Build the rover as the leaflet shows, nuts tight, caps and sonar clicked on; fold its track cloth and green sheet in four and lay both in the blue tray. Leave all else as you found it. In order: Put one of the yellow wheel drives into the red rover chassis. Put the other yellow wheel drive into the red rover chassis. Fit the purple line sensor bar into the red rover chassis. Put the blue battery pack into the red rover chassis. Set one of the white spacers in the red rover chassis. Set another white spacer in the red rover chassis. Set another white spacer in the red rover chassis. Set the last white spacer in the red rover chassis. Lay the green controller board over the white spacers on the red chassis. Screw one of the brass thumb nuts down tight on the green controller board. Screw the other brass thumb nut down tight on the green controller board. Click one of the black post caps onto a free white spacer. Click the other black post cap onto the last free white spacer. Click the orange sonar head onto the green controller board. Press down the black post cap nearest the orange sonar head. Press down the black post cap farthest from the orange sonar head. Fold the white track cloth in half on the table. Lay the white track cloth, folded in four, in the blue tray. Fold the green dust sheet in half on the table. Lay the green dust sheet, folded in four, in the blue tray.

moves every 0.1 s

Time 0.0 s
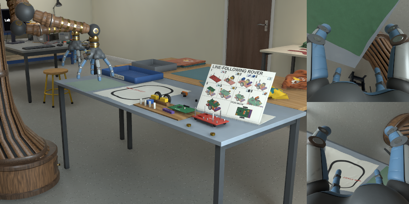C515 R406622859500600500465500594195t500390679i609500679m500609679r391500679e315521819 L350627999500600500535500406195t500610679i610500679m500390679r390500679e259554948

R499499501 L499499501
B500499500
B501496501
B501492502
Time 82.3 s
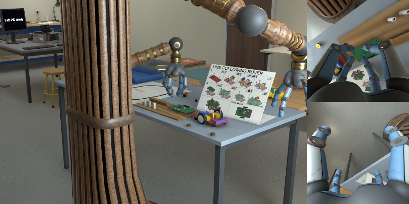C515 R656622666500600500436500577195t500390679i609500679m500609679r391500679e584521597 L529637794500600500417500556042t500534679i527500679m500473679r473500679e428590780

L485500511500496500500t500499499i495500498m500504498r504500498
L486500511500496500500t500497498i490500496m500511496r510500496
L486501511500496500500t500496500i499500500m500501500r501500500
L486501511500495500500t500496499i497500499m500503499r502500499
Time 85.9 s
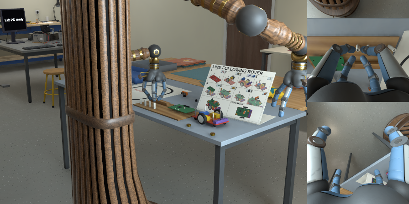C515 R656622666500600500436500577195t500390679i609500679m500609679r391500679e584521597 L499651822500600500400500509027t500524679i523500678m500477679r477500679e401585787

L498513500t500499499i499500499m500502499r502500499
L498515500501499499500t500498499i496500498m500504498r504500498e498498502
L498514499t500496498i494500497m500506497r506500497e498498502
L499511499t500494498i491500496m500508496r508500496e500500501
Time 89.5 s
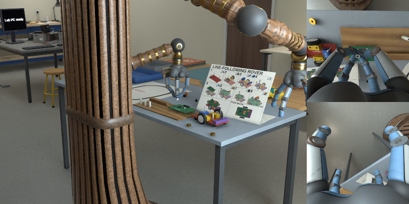C515 R656622666500600500436500577195t500390679i609500679m500609679r391500679e584521597 L534638791500600500400500508007t500514678i514501678m501486678r487499678e434591773

L531497471
L531497471i482497489m497516491r514504492
L530498471
L529500473
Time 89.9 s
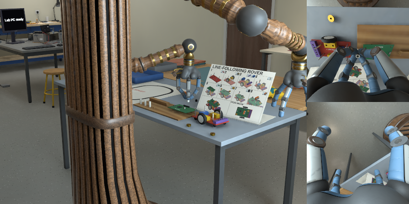C515 R656622666500600500436500577195t500390679i609500679m500609679r391500679e584521597 L548637778500600500400500508007t500514678i514500678m500486678r487500678e448591763

L523504479
L515506485
L507504493
L501501498
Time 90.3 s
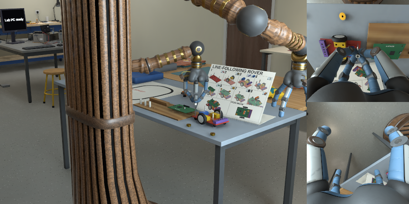C515 R656622666500600500436500577195t500390679i609500679m500609679r391500679e584521597 L556639771500600501400500508007t500514678i514500678m500486678r487500678e455589758

hold
hold
hold
hold
hold
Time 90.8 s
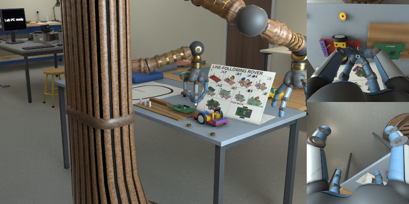C515 R656622666500600500436500577195t500390679i609500679m500609679r391500679e584521597 L556640771500600500400500509007t500514678i514500678m500486678r487500678e454590758

hold
hold
L498502501
L498505501
L498506501
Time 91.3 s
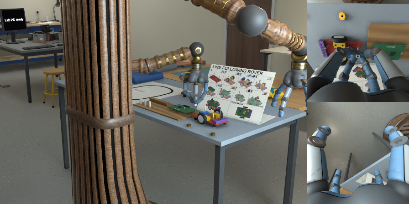C515 R656622666500600500436500577195t500390679i609500679m500609679r391500679e584521597 L556641771500600500400500509007t500514678i514500678m500486678r487500678e454590758

L498505501
L498503500
hold
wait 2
L499500500
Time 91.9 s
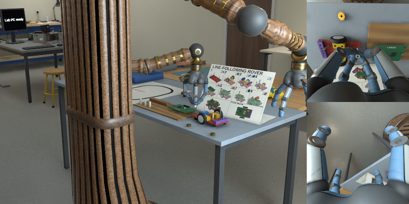C515 R656622666500600500436500577195t500390679i609500679m500609679r391500679e584521597 L556643771500600500400500508007t500514678i514500678m500486678r487500678e453590759

hold
L499501500
L499501500
L499501500
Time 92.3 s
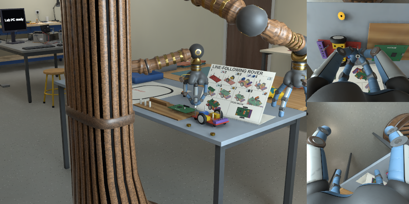C515 R656622666500600500436500577195t500390679i609500679m500609679r391500679e584521597 L556643771500600500400500508007t500514678i514500678m500486678r487500678e453590759

L499502500
hold
hold
hold
L498502500
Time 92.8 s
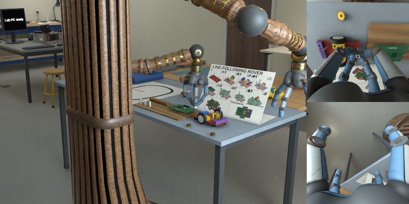C515 R656622666500600500436500577195t500390679i609500679m500609679r391500679e584521597 L556644771500600500400500508007t500514678i514500678m500486678r487500678e453590759

L498506500
L499508500
L499507501
L499506500
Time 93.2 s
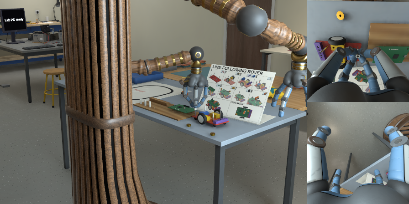C515 R656622666500600500436500577195t500390679i609500679m500609679r391500679e584521597 L556647771500600500400500508007t500514678i514500678m500486678r487500678e453590759

L498507500
L498508500
L499507500
L499506500
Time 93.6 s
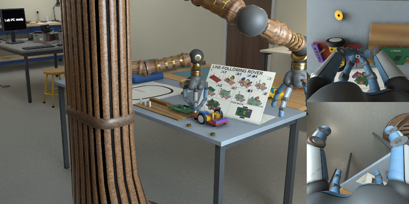C515 R656622666500600500436500577195t500390679i609500679m500609679r391500679e584521597 L556651771500600500400500508007t500514678i514500678m500486678r486500678e453590759

L499506500
L498504500
L498501500
hold
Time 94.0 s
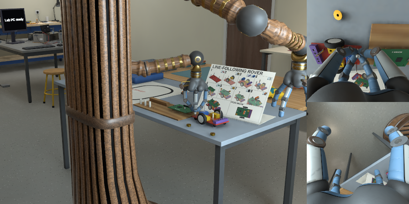C515 R656622666500600500436500577195t500390679i609500679m500609679r391500679e584521597 L556653771500600500400500509007t500514678i514500678m500486678r486500678e452590760

hold
Lt500494497i491499495m499508496r507502496
L499498500t500499500i499500500m500501500r501500500
Lt500501500i501500500m500499500r499500500
Lt500501500i501500500m500499500r499500500
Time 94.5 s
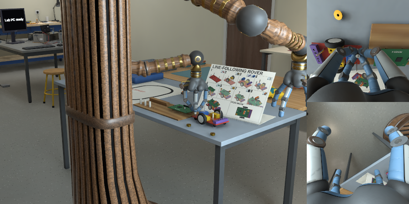C515 R656622666500600500436500577195t500390679i609500679m500609679r391500679e584521597 L556652771500600500400500509011t500515679i516500679m500485679r485500679e452590760

Lt500502499i502500499m500498499r498500499
Lt500503499i502500499m500498499r498500499
Lt500507500i507500500m500493500r493500500
hold
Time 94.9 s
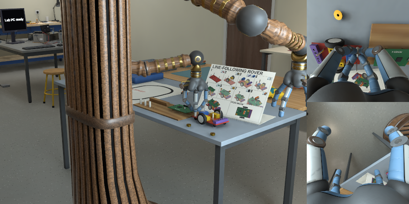C515 R656622666500600500436500577195t500390679i609500679m500609679r391500679e584521597 L556652771500600500400500509017t500519678i518500678m500482678r482500678e452590760

hold
hold
hold
hold
L499498500
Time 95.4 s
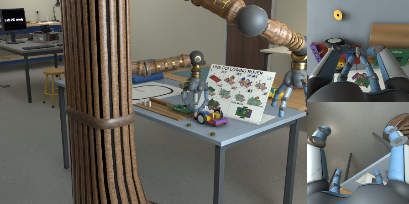C515 R656622666500600500436500577195t500390679i609500679m500609679r391500679e584521597 L556652771500600500400500509026t500523679i523500679m500477679r477500679e452590760

hold
L498495500
L498491500
L499484500e505499494
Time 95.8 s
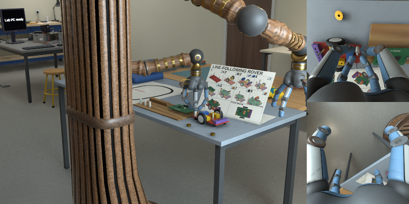C515 R656622666500600500436500577195t500390679i609500679m500609679r391500679e584521597 L556649771500600500400500508026t500523679i523500679m500477679r477500679e452590760

L499476500e507498492
L499479500
L499490501
hold
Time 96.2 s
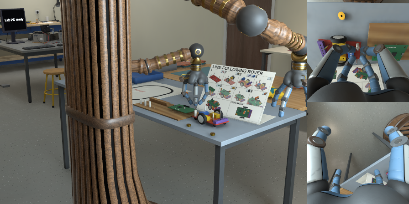C515 R656622666500600500436500577195t500390679i609500679m500609679r391500679e584521597 L556643771500600500400500509026t500523679i523500679m500477679r477500679e453590758

hold
L490494506
L480490513
L470492521499500500500
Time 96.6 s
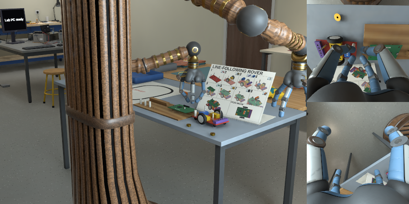C515 R656622666500600500436500577195t500390679i609500679m500609679r391500679e584521597 L551640775501600500400501509026t500523679i523500679m500477679r477500679e450590761

L463495527
L459497532
L459500533
L459501533
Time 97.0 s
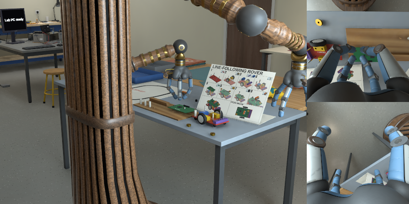C515 R656622666500600500436500577195t500390679i609500679m500609679r391500679e584521597 L533639789501600500400501509026t500523679i523500679m500477679r477500679e434591772

L459501534e465497524
L459502535e465495523
L460502535e466493519
L460502535e468492516
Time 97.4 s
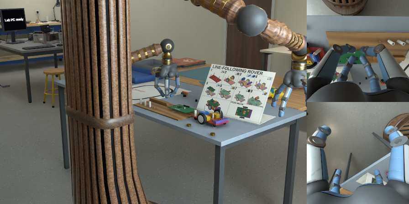C515 R656622666500600500436500577195t500390679i609500679m500609679r391500679e584521597 L516640805500600500400501509026t500523679i523500679m500477679r477500679e417589783

L462503535e469492513
L463504535e472492511
L465505534e475492509
L468509534e478492507
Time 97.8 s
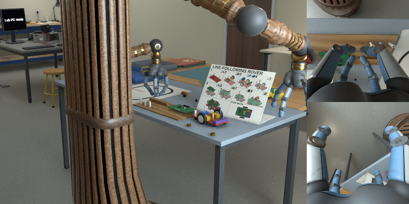C515 R656622666500600500436500577195t500390679i609500679m500609679r391500679e584521597 L501642820500600499400500509026t500523679i523500679m500477679r477500679e403585788

L471513532e482492505
L477516525e487494504
L483516517
L491509509
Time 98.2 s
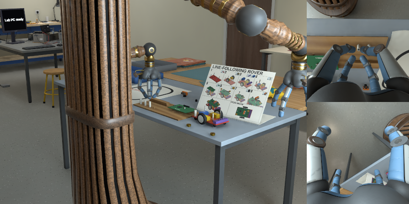C515 R656622666500600500436500577195t500390679i609500679m500609679r391500679e584521597 L492649830500600499400500509026t500523679i523500679m500477679r477500679e396582790

hold
L499500500
hold
hold
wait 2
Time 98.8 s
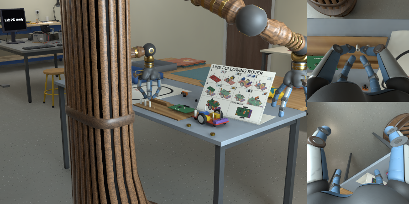C515 R656622666500600500436500577195t500390679i609500679m500609679r391500679e584521597 L492649830500600500400500509026t500523679i523500679m500477679r477500679e396582790

hold
hold
L499503500
L499507500
L499510500
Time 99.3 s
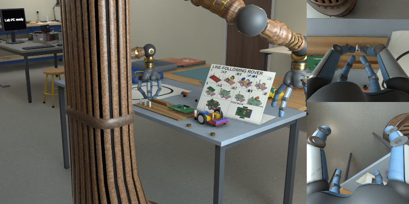C515 R656622666500600500436500577195t500390679i609500679m500609679r391500679e584521597 L492651830500600500400500509026t500523679i523500679m500477679r477500679e396582790

L499513500
L499514500
L499514500501500500500
L499511500
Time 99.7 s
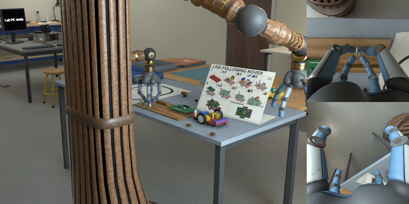C515 R656622666500600500436500577195t500390679i609500679m500609679r391500679e584521597 L492657830500600500400500509026t500523679i523500679m500477679r477500679e396582789

L499508500
L498504500
hold
hold
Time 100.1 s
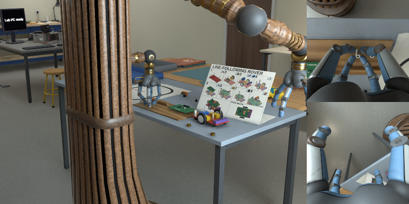C515 R656622666500600500436500577195t500390679i609500679m500609679r391500679e584521597 L492659830500600500400500509026t500523679i523500679m500477679r477500679e396582789

hold
Lt500495500i495500500m500505500r504500500
hold
Lt500495500i494500500m500505500r505500500
Lt500495500i494500500m500506500r505500500
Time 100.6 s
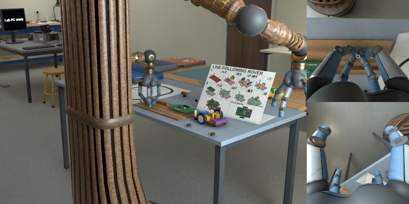C515 R656622666500600500436500577195t500390679i609500679m500609679r391500679e584521597 L492659830500600500400500509016t500518679i518500679m500482679r481500679e396582789

Lt500495500i494500500m500505500r505500500
Lt500495500i494500500m500506500r505500500
Lt500500499i498500499m500501499r505500500
Lt500495497i492500495m500508495r506500496
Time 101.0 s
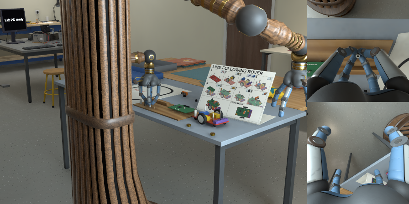C515 R656622666500600500436500577195t500390679i609500679m500609679r391500679e584521597 L492659830500600500400500509011t500515679i515500680m500484680r485500680e396582789

Lt500491494i486500491m500515491r513500492
Lt500487492i481499488m500519488r517500488
Lt500488493m500518489
hold
